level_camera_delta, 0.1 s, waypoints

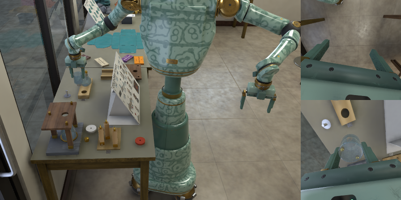R -408 852 1436, 0 100 1, 100 0 -8, 55. L 504 759 1028, 0 100 0, 98 0 -20, 110. Base. Camera 1051, 2 58 82, 100 -3 0

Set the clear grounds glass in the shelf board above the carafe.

R499451440500505499490 L500501500
